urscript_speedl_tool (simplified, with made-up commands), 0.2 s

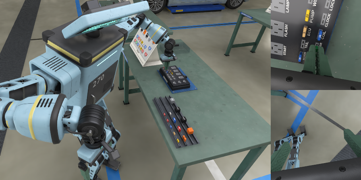R -102 620 361, 0 100 0, -47 0 -88, 110. L 285 874 1356, 0 100 0, -96 0 -28, 4. Base. Camera 952, 2 64 77, 100 -4 0

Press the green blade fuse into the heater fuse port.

right: speedl(in_tool([0.000, 0.000, 0.000, 0.00, 0.00, 0.00]), a=5)
right: rq_move(0)
left: speedl(in_tool([0.001, 0.004, 0.015, 0.00, 0.00, 0.00]), a=5)
left: rq_move(255)
set_base([0.000, 0.000, 0.00])
